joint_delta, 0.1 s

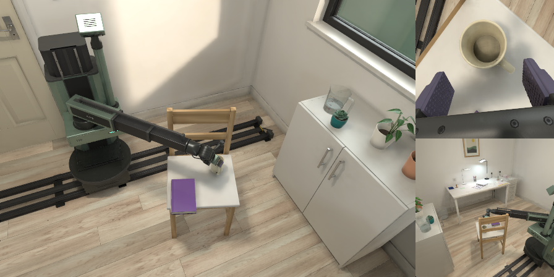R joints -43 199 193 31 -84 -79, 580 624 602, -27 45 -85, 86 51 0, 94. Torso joints 288. Base. Camera 1472 114 1870, -61 31 -73, 40 91 6

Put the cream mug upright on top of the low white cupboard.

R501500500504500499500 T486 B500500500
